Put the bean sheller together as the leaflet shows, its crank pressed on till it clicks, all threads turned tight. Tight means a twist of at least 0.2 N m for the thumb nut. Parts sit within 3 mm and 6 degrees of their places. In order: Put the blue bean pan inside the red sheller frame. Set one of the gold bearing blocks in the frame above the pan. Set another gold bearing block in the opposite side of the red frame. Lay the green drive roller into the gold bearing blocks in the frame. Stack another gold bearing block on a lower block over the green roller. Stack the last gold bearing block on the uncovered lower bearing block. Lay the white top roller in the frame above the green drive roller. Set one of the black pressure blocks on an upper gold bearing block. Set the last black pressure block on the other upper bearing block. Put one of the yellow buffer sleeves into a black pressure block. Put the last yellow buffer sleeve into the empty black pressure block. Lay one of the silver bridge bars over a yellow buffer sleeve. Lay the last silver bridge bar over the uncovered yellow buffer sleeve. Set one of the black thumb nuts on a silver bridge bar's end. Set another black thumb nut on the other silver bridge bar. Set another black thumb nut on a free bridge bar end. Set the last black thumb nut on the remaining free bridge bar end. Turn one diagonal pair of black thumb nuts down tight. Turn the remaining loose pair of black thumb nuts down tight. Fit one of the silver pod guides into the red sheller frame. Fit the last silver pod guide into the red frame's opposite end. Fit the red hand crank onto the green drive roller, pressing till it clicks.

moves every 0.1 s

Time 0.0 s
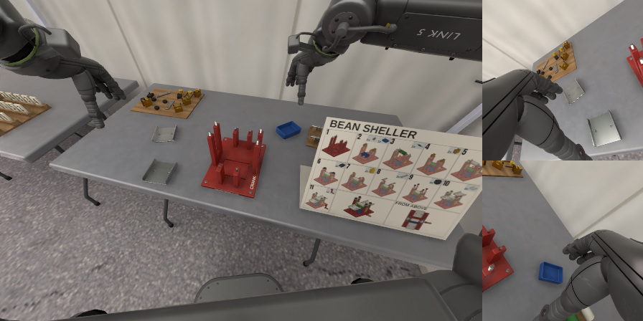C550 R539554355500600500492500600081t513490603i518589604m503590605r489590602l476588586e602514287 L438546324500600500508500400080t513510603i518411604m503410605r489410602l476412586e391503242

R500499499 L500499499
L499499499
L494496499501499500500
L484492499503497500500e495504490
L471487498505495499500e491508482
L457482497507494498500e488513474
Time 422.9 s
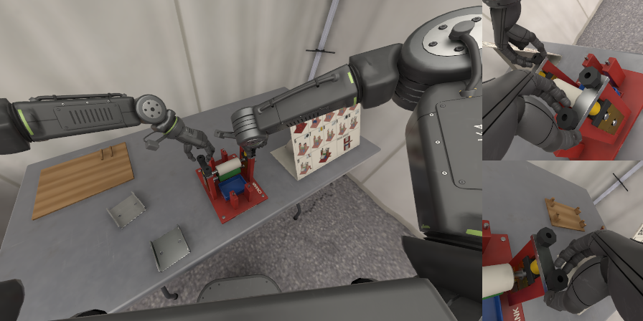C550 R512601345500600500532500595031t513517604i520561605m505561605r492534555l482533550e570522309 L470602338498600500402498480031t513483604i520439605m505439605r492467555l482467549e399537286

L502498499501446498500r500499501l500500501e510444487
L502498499501456498500
L501498499500464498500e537440498
L500498498499465499500e531457500
L501499497499463499500e507491501
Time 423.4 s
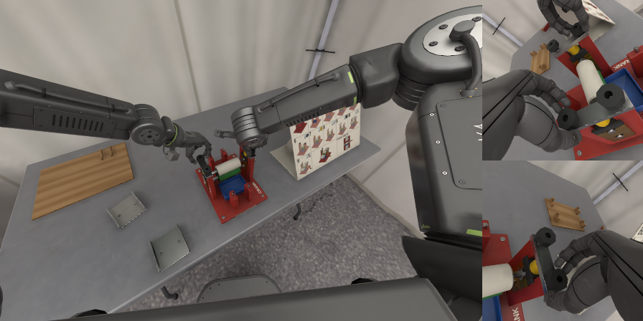C550 R512601345500600500532500595031t513517604i520561605m505561605r492534555l482533550e570522308 L470602338500600499430499429031t513483604i520439605m505439605r492466556l482467550e406515283

L501499498500458500500e487523504
L501499500502452500500t500496500i500504500m500504500e480542509
L499497503502444500500t500495500i500505500e493539516
L499497502503445499500i500505500m500504500
L500497501502459499500t499496500i500505500m500504500
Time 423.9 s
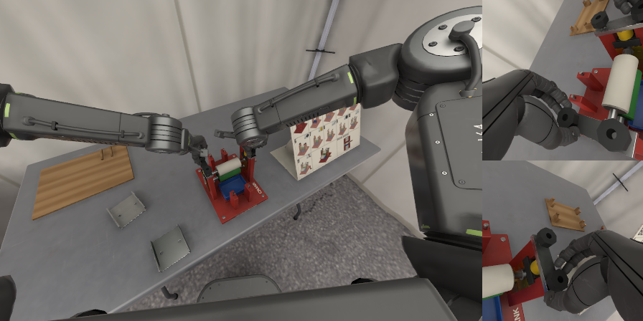C550 R512601345500600500532500595031t513517604i520561605m505561605r492534555l482533550e570522308 L470602338500600499490499401023t513478605i520443605m505443605r492466556l482467550e404525286

L501498499502484500500t500498500i500501500m500501500
L501499499500517500500t501488497i499505498m500504498r500500498l500500499
L500500498500543500500t503479493i498509497m500508496l500500498
L499500498499558500500t504475490i498511496m500511495r500500497l501500498e474509480
L499499499500563500500t503475489i498512496m500512495l501500498
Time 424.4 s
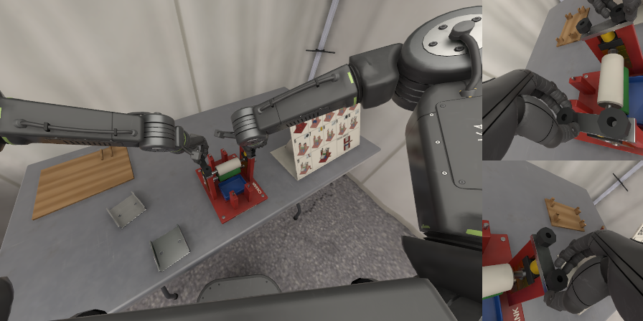C550 R512601345500600500532500595031t513517604i520561605m505561605r492534555l482533550e570522309 L470602338499600498458498409017t517474604i519444605m505444604r492466553l482467548e400527285

L501498500501562499500t500476490i499513496r500500498l501500498e485513491
L502498500502560498500t496479491i499515495r500500498
L502498499501560498500t492479491r500500498l500500498
L502498498501563498500t489479491m500509497r500500498l500500498
L502498498500567498500t486480491r500500498
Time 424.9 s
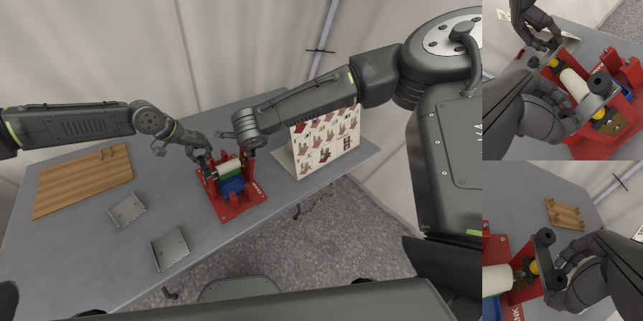C550 R512601345500600500532500595031t513517604i520561605m505561605r492534555l482533550e570522308 L470602338498600499408498461011t525470602i520446604m504446604r492466551l483467546e395537283

L501498498500569498500t491482492i498511496r500500498l500500498e522534526
L500498500499569498500t492486494i499508498m500508497r500499498l500499498
L500498501499568498500t493489496i499506498m501507497r500500499l500500499e542512534
L500497502499553498500t493498500i499502500m500505498l500500501e538501528
L500498502500533499500t492513505i500495501m501498500r499500503l500500503
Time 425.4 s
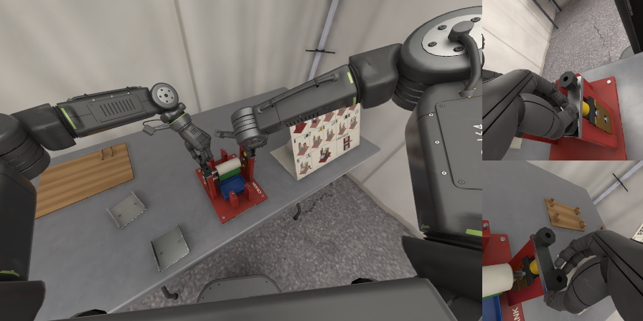C550 R512601346500600500532500595031t513517604i520561605m505561605r492534555l482533550e570522309 L470602337500600499415501553000t526457597i519450604m505448603r492466549l482467544e406547294

L500498502500515500500t491524508i501490502m501492502r499498505l500499504e516491509
Lt490527508i501489502m501491502r500500506l500500505
L499498503t487532508
Lt485535506i500497500r500501503
Lt482539505
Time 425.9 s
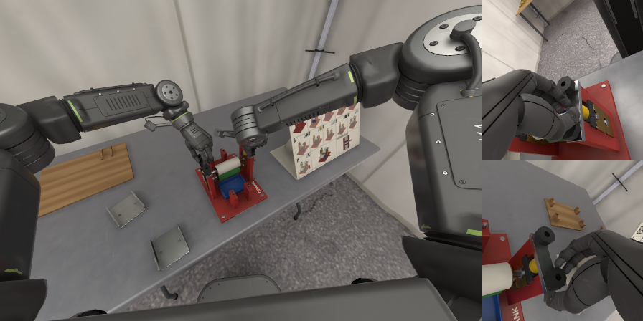C549 R512601346500600500532500595031t513517604i520561605m505561605r492534555l482533550e570522310 L471601337501600499420501560010t525462599i520439606m506439605r492466555l482467550e409544297

Lt480542504
Lt478546502
Lt476546501
R498501503 Lt473544500
R497502505 Lt471538498
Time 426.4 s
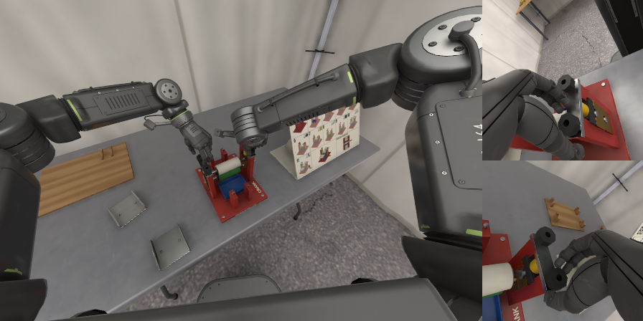C550 R512601346500600500532500595031t513517604i520561605m505561605r492534555l482533550e570522309 L470601338501600499420501560050t504502603i520439605m506439605r492466556l482467550e410544297

Lt496497500
R500499498 Lt510481503
Lt513478503
Lt509486501
Lt504493500
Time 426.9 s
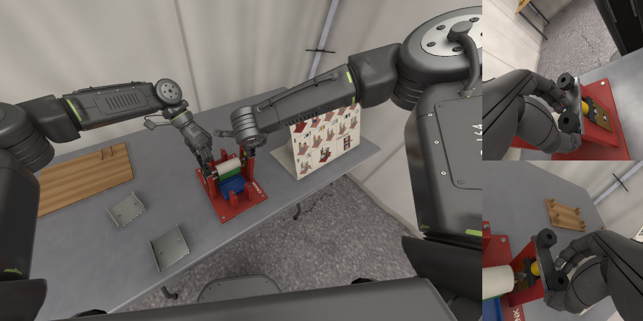C550 R511601346500600500532500595031t513517604i520561605m505561605r492534555l482533550e570522309 L470601338500600500420500560033t511484604i520439605m506439605r492466556l482467550e410544296

Lt502497500
L500500499500487500500
L500499499500466500500
L500499499501447500500e466489474
L500499499501435500500
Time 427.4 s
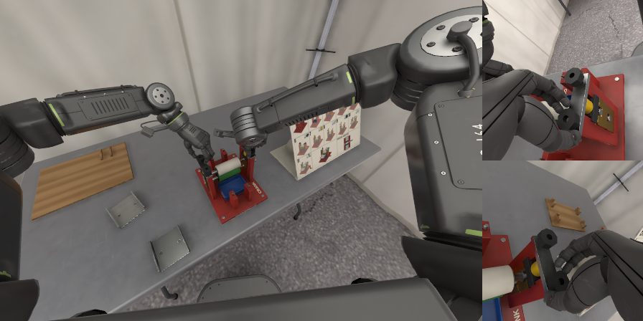C550 R511601346500600500532500595031t513517604i520561605m505561605r492534555l482533550e570522309 L470601338499600500404499528031t512483604i520439605m506439605r492466556l482467550e404543292

L500499499500431500500e472470470
L501499499500430499500
L502498499501437498500e504443483
L503498498501449498500
L502497498501459498500
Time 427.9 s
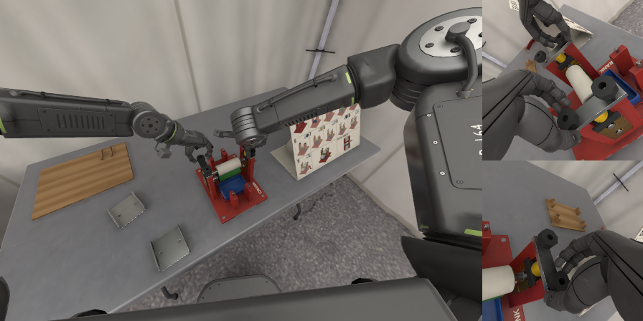C550 R511602346500600500532500595031t513517604i520561605m505561605r492534555l482533550e570522309 L470602338499600500416499445031t512483604i520439605m506439605r492466556l482467550e400526283

L500498498500465499500e535448499
L500499497499463500500e515480500
L500500497499453500500e488522504
L500499500501441499500t500496500i500505500m500505500e483542511
L499497503503432499500m500503500
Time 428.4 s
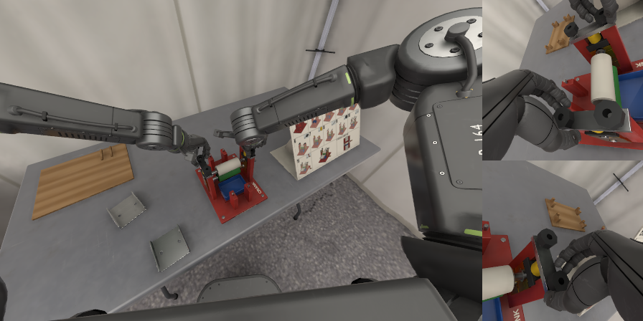C550 R511602346500600500532500595031t513517604i520561605m505561605r492534555l482533550e570522309 L470602337499600497463497407029t513481604i520441605m506438606r492466556l482467550e404520284

L499496503504436499500t500496500i500505500m500501499
L500496501503455500500t500496500i500502500
L501498500502483500500t500496500i500501500
L501499499500518500500t501495499i499503499m499504500r500500499
L500500499500545500500t502484495i499509497m499510497r500500498l500500498e472511482
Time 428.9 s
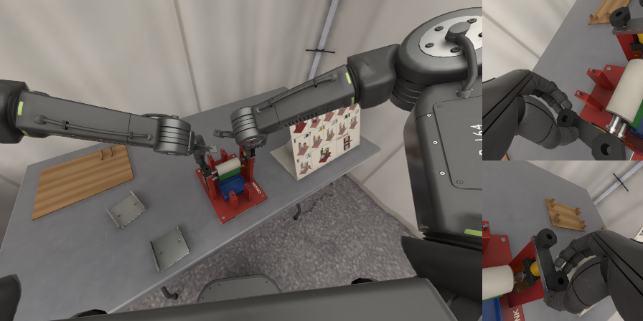C550 R511602346500600500532500595031t513517604i520561605m505561605r492534555l482533550e569522309 L470601338500600500497500400022t512477604i520444605m505442605r492466555l482467550e406525289

L499500498499561500500t503476491i498513496m499513496r500500497e464517477
R500499499 L499500498500567500500t502475490i498513496m500512496l501500498e471517481
L500499499501565499500t500476490i498513496m500512496r500500498l501499498e478519487
L501498500502563498500t497478491i498515495r500500498
L501498500501563498500t493479491i499516494r500500498l500500498
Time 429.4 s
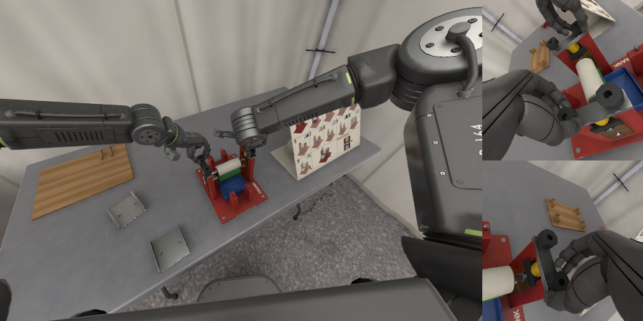C550 R511602346500600500532500595031t513517604i520561605m505561605r492534555l482533550e570522308 L470602338498600499422498437014t523472603i518444605m504447604r492466552l482466547e396531282

L502498499501565498500t489480491i499517494m501509496r500500498l500500498
L502498498500568498500t485481491m501507497r500500498
L502498497500571497500t481484493i499514495m502506497r500500498l500500498
L500498500499572497500t492487495i499509497m500507497r500499498e533528532
L499498502499571497500t494490496i499505498m500507497r500500498l500500499e543512535
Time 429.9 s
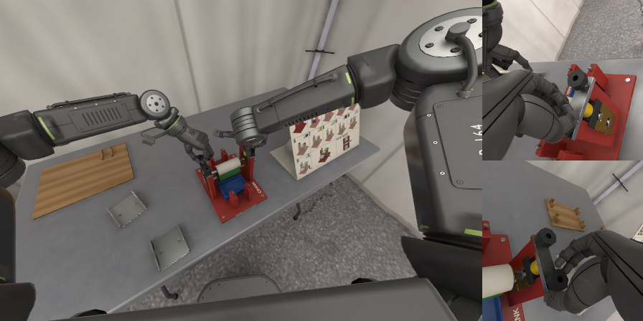C549 R511601347500600500532500595031t513517604i520561605m505561605r492534555l482533550e570523310 L470602337498600500403498524000t523462600i519452603m505446604r492466549l482466544e399547290

L500498504499555498500t494497499i499500500m500504498r500499500e540498529
L501498504500534498500t492511504i500495501m501498500r500500503l501500503e528493519
L501498502500516499500t488522507i501490502m501493502l500501503e515494509
L500498502t487525507i501489502m500492502r500500506l500501506
Lt485530506
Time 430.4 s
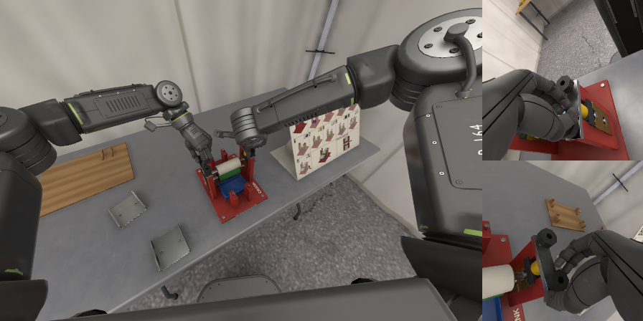C549 R511602347500600500532500595031t513517604i520561605m505561605r492534555l482533550e569522310 L470601337500600499420500560009t525462599i520440605m505440605r492466553l482467548e409545297

Lt483532505i500497500
Lt480535504
Lt478537504
Lt479533501
Lt477533500
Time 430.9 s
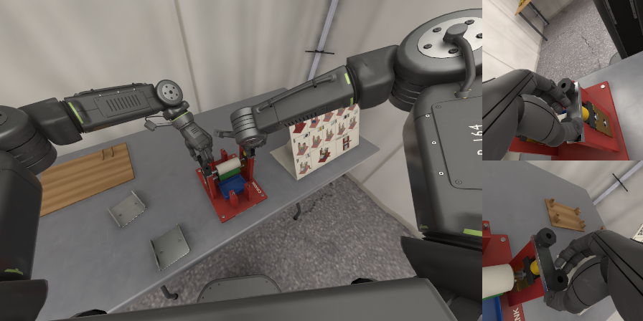C549 R511601347500600500532500595031t513517604i520561605m505561605r492534555l482533550e569523311 L470601337500600499420500560022t522474602i520439605m505439605r492466555l482467550e409545298

R501501501 Lt475533498
Lt474534497
Lt471534496
Lt470533496
hold
Lt472532495
Lt473531495
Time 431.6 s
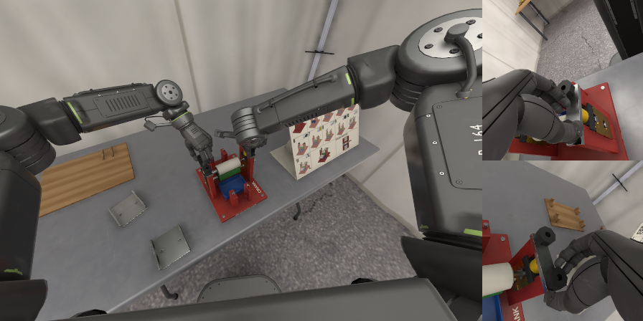C549 R511601347500600500532500595031t513517604i520561605m505561605r492534555l482533550e569523311 L470600337500600499420500560023t520475604i520439605m505439605r492466555l482467550e409545298

R500501504 L498505512t475530496
R500502506 L497507517t474529496
R499502507500491500500 L496509520502492499500t474528496
R499503506499470500500e522500494 L496509520502471500500t473528497e486499491
R499503505499448500500e539501488 L497508517502449500500e471491479
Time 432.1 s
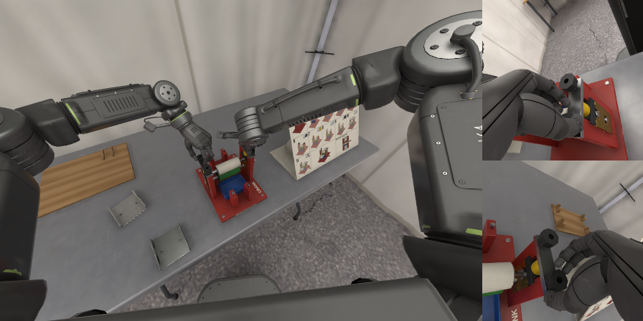C549 R511602348500600500517500599031t513517604i520561605m506561605r492534555l482533550e571523311 L470601340499600500411499546018t524469601i520439605m505439605r492466555l482467550e408545298

R499502504499433500500e554511485 L497508515501434500500t474531499e465483471
R500501503500429500500 L499506510501430498500t481521498e469474470
R501499499501432501500 L501500501501433498500t507493501e479464474
R502498496501438501500t497505500i500502501e526505490 L502496496502438498500t512485503
R500498498501445502500t497505500m500502501e519512495 L502496496502446498500t511486502
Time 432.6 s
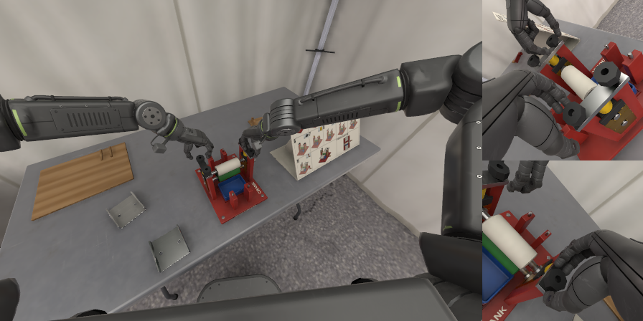C550 R511602346502600499433502574030t513517604i520561605m505559605r492534555l482533550e588525303 L469603341498600501409498459037t508488604i520439605m505439605r492466555l482467550e398534286

R499498501501454502500t499502500 L501498499501454498500
R499499502501460502500 L499499499500460498500t503496500e540439499
R500499501501463501500 L500499498499464499500e525466500
R500499499501459501500t500501500 L500499497499460499500e500503502
R500499498500448500500 L501499498500449499500e483536508
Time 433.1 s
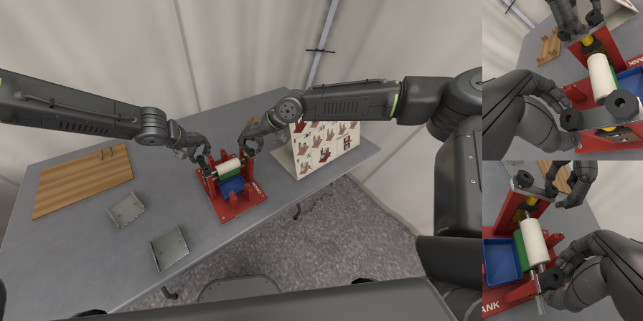C550 R511602347501600500403501526031t512518605i520561606m505562606r492534555l482533550e593535303 L469603340498600498444498417032t511484604i520439605m505439605r492466555l482467550e408515284

R499499498500437501500 L499498501502436500500e487546516
R499500498500428501500 L498497503503427500500t502498500
R499499498500433502500 L499496503503432500500e528513526
R500499497500453502500 L501497501502453500500t504496500e529500520
Lt507494500
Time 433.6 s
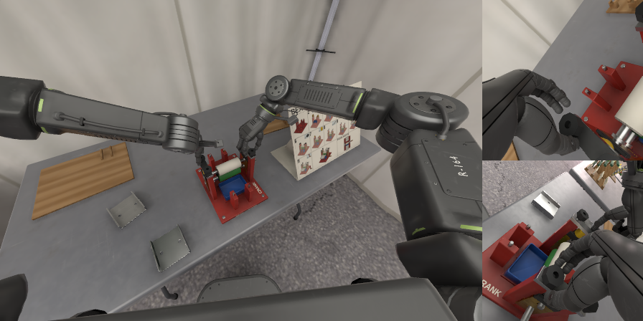C550 R511602347500600501415500447031t512518605i520561606m505562606r492534555l482533550e584548310 L469603341500600499522500403036t506487604i520439605m505439605r492466555l482467550e410526291

Lt509492500
Lt511492500
L502499500500498500500t513491499
R502500500500500500500t500505500i500495500m500494500 Lt509495500i500504500m500504500
Ri500494500 Lt507497500m500505500
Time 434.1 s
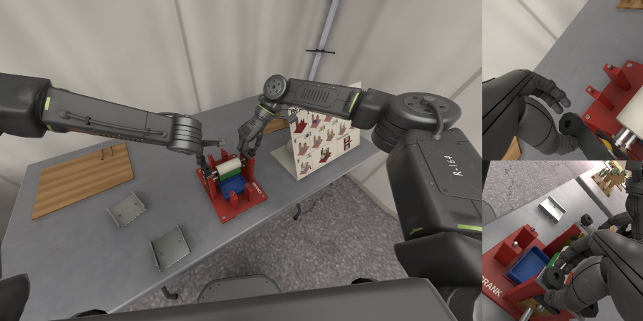C550 R511602347500600501417500444027t513520605i520559606m505559606r492534555l482533550e582548311 L469603341499600500527500404033t506486604i520440605m505440605r492466555l482467550e413525293

Rt500505500i500494500m500494500 Li500504500m500505500
Rt500505500i500494500m500494499 Li500504500m500505500
Rt500502500i500499500m500494500 Lt507497500i500504500m500505500
Rt500499499i500499499m500494499 Li500504500m500505500
R501500499t500499500m500495500 Li500504500m500505500
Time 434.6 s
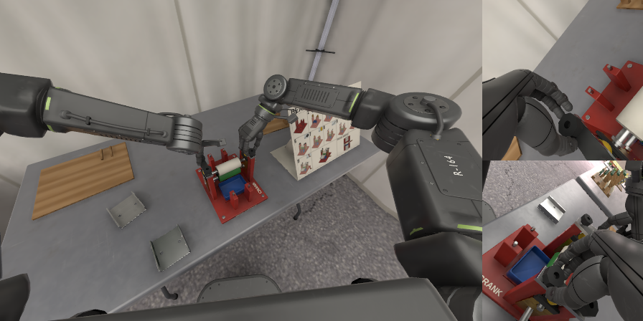C550 R511602347500600501417500444020t512522605i520557606m505551606r492534555l482533550e582548311 L469603341499600500527500404027t505487604i520446605m505448605r492466555l482467550e413525293

Rt502517495i499488497m500493497r500500499l500500499 Li500504500m500505500
Rt504535485i497479493m499485491r500500497l500500498 Li500505500m500505500
Rt506544475i496474490m499480487 Li500505500m500505500
Rt505538480i497477491m500483490l500500498 Li500505500m500505500
Rt505539477i496474489m501488493r500500498l501500498 Li500505500m500505500
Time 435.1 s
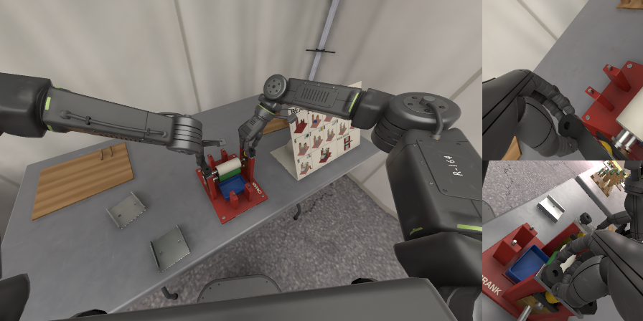C550 R511602347500600501417500444002t508532602i526555606m504539599r492534553l482533548e582548311 L469603341499600500527500404021t505488604i520453605m505456606r492466555l482467550e413525292

Rt510537475i492470485m500497499r500500498 Li500505500
Rt512537473i489470484m500490493r500500498l500500498 Lt507489500i499502499m500502498
Rt514537473i493468483r500500498l500500498 Lt509468492i497512494m499511492r500500498l501500498
Rt517538472i493465481m500486491r500500498 Lt512451478i495520488m498519485
R502499497500507500500t517539471i493464480m499485490r500500498l500500498 L503499500500507500500t514446470i495522485m497523482r500500498
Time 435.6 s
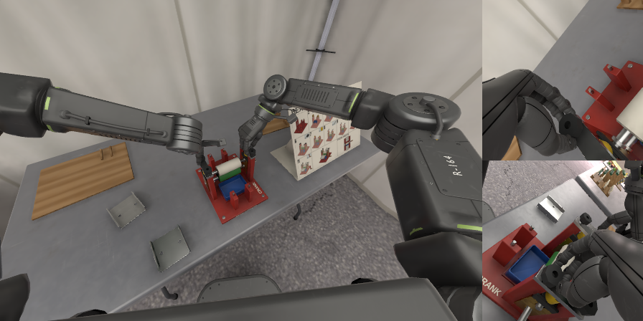C550 R511602347500600500417500444000t506534601i521555606m504539600r492534550l482533545e582549311 L469603340499600500527500404016t505486604i519457605m505457605r492466554l482467549e413525292

R503499498500526500500r500501498e517493493 L503499500500526500500r500500498l501500498
R503499498500538500500t517541469i492464480m499485489 L503499500500538500500t515446468i493526484m496527480r500500498
R503499497500532500500 L503498500500533500500r500500498l500500498
Rt515541468i492469484r499501499l500501499 L504498498499520500500t519457472i492528484m496525482r500500498l500500498
Ri492469484m499484488 Lt516471479r500500498l500500498
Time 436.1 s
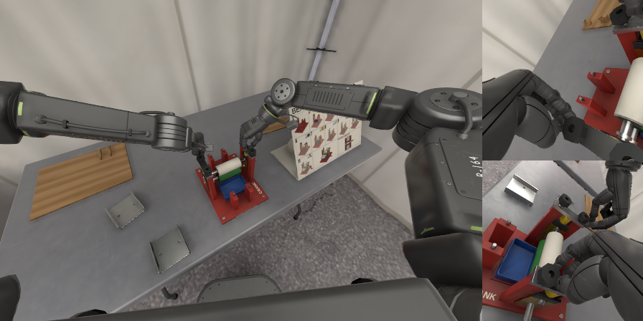C550 R511601346500600500403500476000t509538601i521551606m504540602r492535548l482534543e589545306 L470602341499600501492501400000t502458596i518463603m505461604r492466551l483467546e406525286

R504499493500502500500i493470484m499483487 Lt516472480i493521486r500500498l500500498
Rr500501499l500501499 Lt515478484r500500498
Rt511537469m499481487 Lr500499498l500499499
Ri493469483m499481486 Ll500499499
Rt511538469
R502498496501500500500 L502497496501500500500r499499499l500499499
Ri493469483
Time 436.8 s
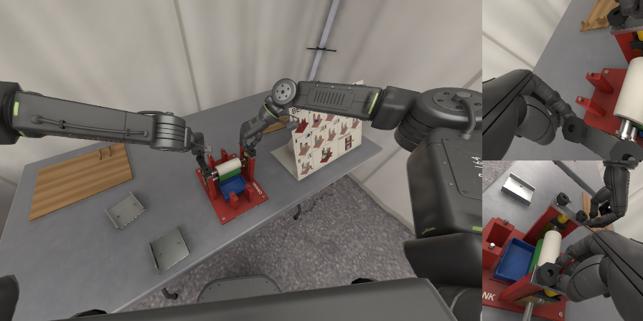C550 R511601346499600500403499478000t511539601i520551606m504540603r492536547l482535542e590544305 L470602340499600501491501400000t502454594i519463604m506461605r492465548l482466544e406525285

R502498495t510538468 Lt515478483i492521485m495525481
Rt507529474 L501498495t516477481i490522485m495525482r500499499l500499499
Rt505514487i493472484m499496499
Rt505510491i493474485m500498501 Lt515478482i490522484m495523482
R505498497t502500500i495481490m500507505r500499501l500500501 Lt512487491i495511493m497513490r500500501l500500501
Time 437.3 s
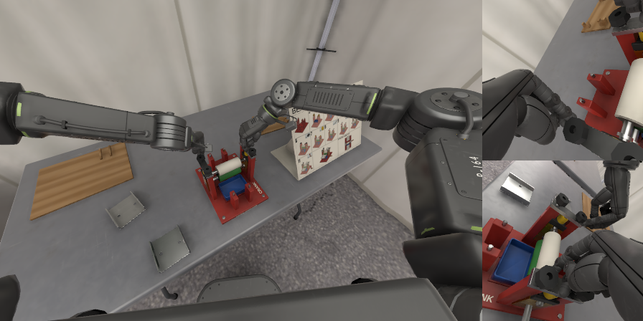C550 R510601347499600501402499478000t514560590i521547605m504526595r492536547l482535542e589545306 L470602342500600502491502400000t502454594i519465603m506461606r492464547l482465542e406526287

Rt499476512i499500498m501522509r500498505l501499503 Lt508511505i501492501m500492500r500501503l501502505
Rt497459514i501513499m501531509l501498506 Lt506530508i503476503m501478502r500503506l500501505
Rt496458514i502516500m501531509r500499504l500499504 Lt506532508i500474501m501477502r500502507l501502506
Rt496459513i502517500 Lt505528506i500478500m500483500
Rt496462509i499508500m500513502r500500502l500500501 Lt508529507i499491499m499493499
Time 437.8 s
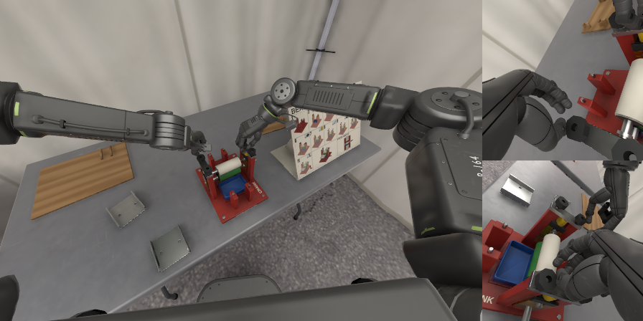C550 R510600348499600501402499478003t514544597i523562605m505558605r492534552l482534547e589545308 L469601342500600502491502400013t506464597i520439605m507438607r492466554l482467549e406526288

Rt498459507i498501500l500500501 Lt509532507i500498500l500500501
Rt498454506m500502500r500500502 Lt511535508r500500501
Rt498450505r500500502l500500501 Lt514535507
Rt498449504 Lt515536505
Rt499456501i499499500 Lt518538503m500501499
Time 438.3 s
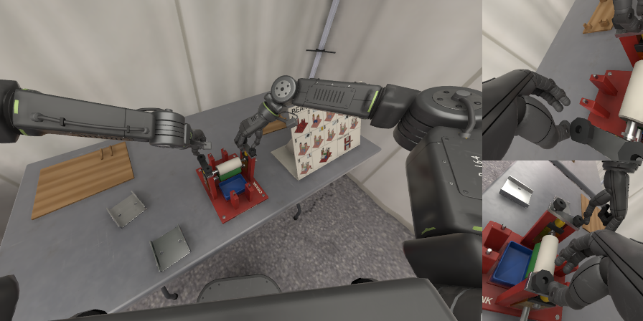C550 R510598348499600501402499478023t514527601i521564605m505562605r492534554l482533549e589544308 L469600343499600502491502400018t507467600i520437605m506436606r492466555l482467550e406525288

Rt501460499m501500500r500500501l501500501 Lt520539503m499501499
Lt520541502
Lt518543501
Rt502467498l500499501 Lt517546499
Rt498510501 Lt519547498
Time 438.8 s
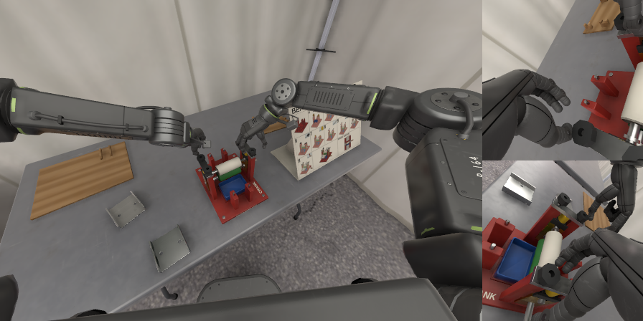C550 R511601348500600500403500478058t515492602i520563605m505562605r492534556l482533550e590545307 L469599343499600502491502400021t508471602i520437605m505437605r492466555l482467550e406525287

Rt498524503 Lt522545497
Rt498524502 Lt522543497
Rt499514500 Lt522543497
Lt522542497
Rt500503500 Lt522540497
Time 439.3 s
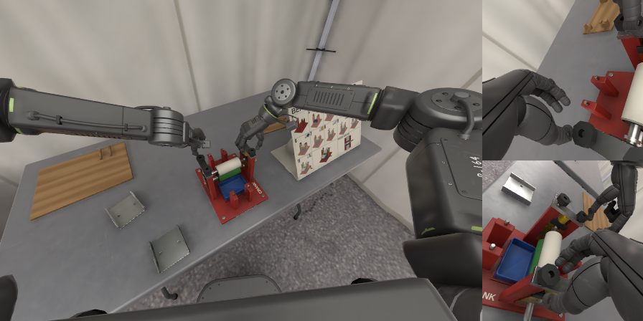C550 R511601347500600501403500478035t513515604i520563605m505562605r492534556l482532550e589545306 L469599343499600502491502400022t507472603i520437605m505437605r492466555l482467550e405525286

R502498496 L505508489t522539497
R505498492499500500500t500501500 L506507486498499500500t522538498
R509497489 L507505481t520537498
R509497489 L509504478497500500500t521537499
R507497492500497500500 L510502476497497499500t520538500
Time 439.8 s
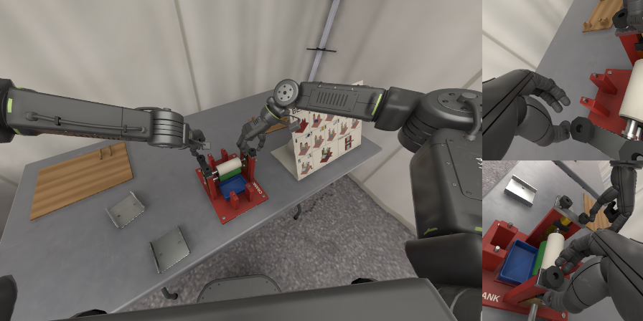C550 R512601345500600499403500478034t513516604i520563605m505562605r492534556l482532550e592544305 L469600341499600501491501400017t507466601i520437605m505437605r492466555l482467550e405524285

R505497494500479499500 L509501478497480499500t520540501e515498510
R503498495500463500500 L509502481498463499500t520541502e527498519
R503499497500463500500 L508505488499463500500t521536501e527500520
R501501501 Lt499498500e519502514
Lt501491500
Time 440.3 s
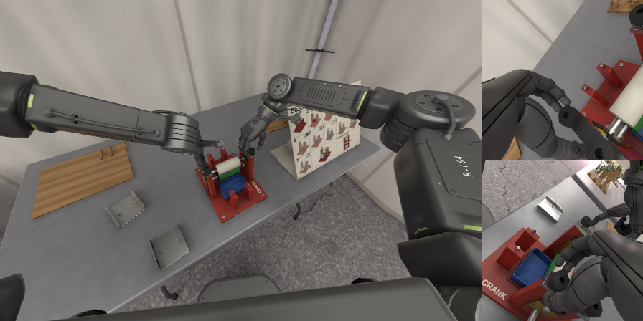C550 R513600345500600500416500446034t513516604i520563605m506562605r492534556l482532550e584547310 L470600337500600499524499403049t514499604i520437605m505437605r492466555l482467550e411524291

L502501499500496500500t503487500
L501499498t500489499
Rt500502500i500498500m500498500 Lt497498500i500502500m500503500
Rt500504500i500496500m500495500 Lt496496500i500504500m500505500
Rt500504500i500496500 Lt497496500i500504500
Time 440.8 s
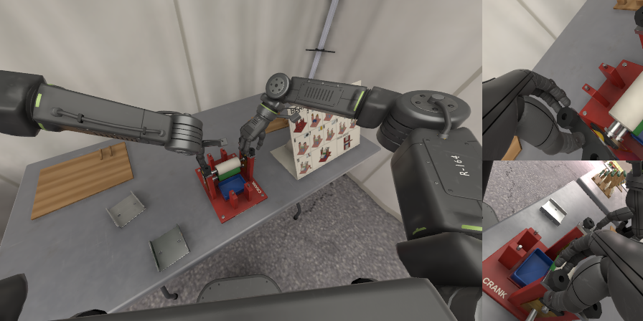C550 R513600345500600500417500444031t513517604i520561605m506561605r492534556l482532550e583547310 L470600337500600499527499404035t514487604i520439605m505439605r492466555l482467550e412524292

Rt500504500i500496500m499500500 Lt498495500i500504500m500505500
Rt500504500i500496500m500501500 Lt499496500i500504500m501500500
Rt500504500i500496500 Lt500497500i500504500
Rt500504500i500501500 Lt500496500i499500500
Rt500504500i500501500 Lt500496500
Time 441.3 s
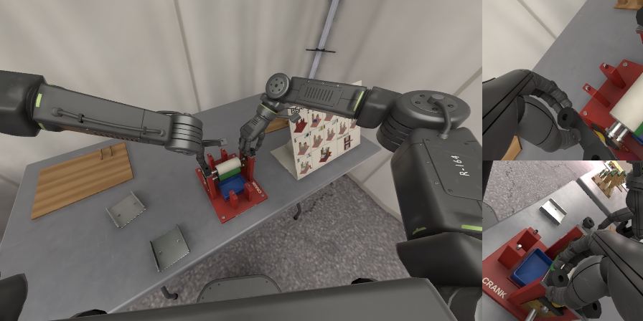C550 R513600345500600499417500444024t513523604i520557605m505561605r492534556l482532550e583547310 L470600337500600499527499404027t513481604i520442605m506440606r492466555l482467550e412524292

Rt500504500 Li500499500m499500500
Rt500509498i499494499m500495499l500500499 Lt500496500
Rt503528487i498483495m499484494r500500498l500500498
Rt507543472i496474489m499476488l501500498 Lt500497501
Rt508545467i496474488m499474487r500500497l501500498 Lt500497500
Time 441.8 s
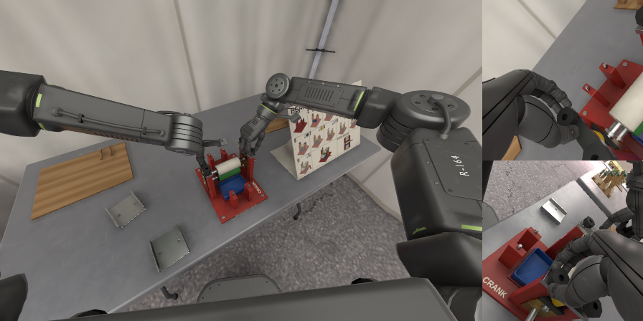C550 R513600345500600500417500444015t513527604i524551604m509559605r492534554l482532549e583547310 L470600337500600499527499404023t513476605i520441605m505440606r492466555l482467550e412524292

Rt508545466i494476489m497473486l501501498 Lt500493498i499505499m500505498
Rt509545466i492479490r500500498l501500498 Lt503473488i498515495m500515494r500500498l500500498
Rm499472485r500500498l500500498 Lt506460476i497523491m499522490l501500498
R498499500500503500500r500500498l500500498 L499499499500503500500t506460474i497524490m499523489r500500497
R498499500500520500500 L499499499500520500500t505460474i497524490m500523489l501500498
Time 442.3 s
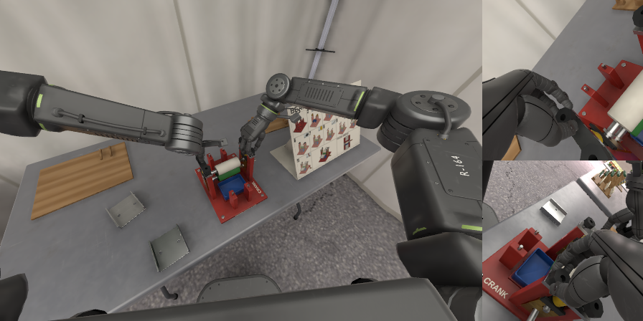C550 R513600345500600499417500444015t511528604i521552604m505559605r492534551l482533546e583547310 L470600337500600499527499404014t515471603i521445604m501443604r492466553l482467548e411524292

R498499500501537500500i495477489r500500498l500500498e525491488 L498499499500536500500t505459470i495524489m503525487r500500498e475502484
R497499500501537500500 L496499499500535500500i494515493m505527485r500500498l500500498
L498499500501524499500t502460470i492516493m502530483r500500498l500500498
R498498501500511501500t515544466m500471485r500501498l500501499 Lt500461471i493521490r500500498
Lt497464473i496524488m503530482r500500498l500500498
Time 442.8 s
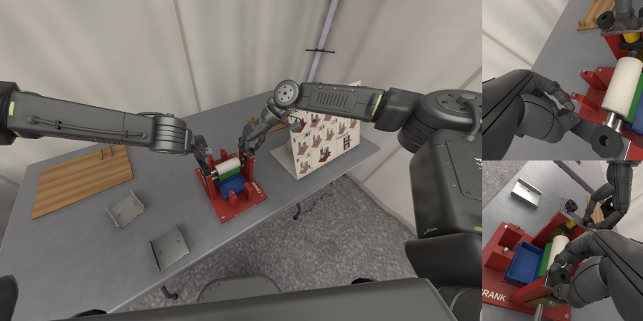C550 R513601345500600499403500476013t506529603i523549604m505560605r492534548l482533544e590545307 L470601338500600499492499400006t522465601i523450604m501443605r492467550l482467545e404525288

L498499500i494521489r500500498
Rt518544465m499471484r499501499l500501499
Lt497479489i497512495m503517492
Lt501500500i502502500m501500500r500500501l500500501
Ri493478488r500501499l500501500 Lt500501500i502500500m500499500
Lt499501500i501499500m500498500
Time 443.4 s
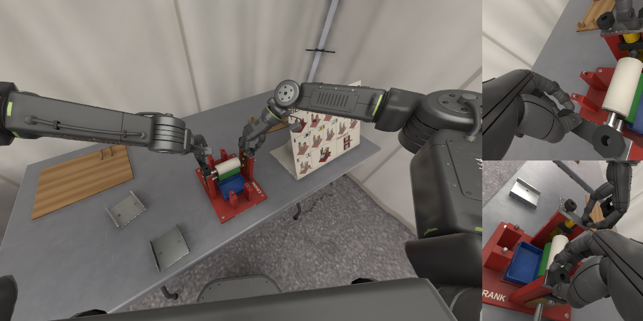C550 R513601345500600499403500476013t507529603i523550604m506560605r491535547l482535543e590545307 L470600338500600499491499400009t523467602i522448604m501443605r492467549l482467545e404525287

Lt499501500i500498500m500498500
Lt499502500i500498500m500498500
Rt501536471i495478488m499471485 Lt495514501i500491500m501492499r500500502l500500501
Rt498526478i496477488m499475487 Lt491517502i498490500m503492500l501501502
Rt499520483i496472486 Lt488518501i497490500m503495500r500499504
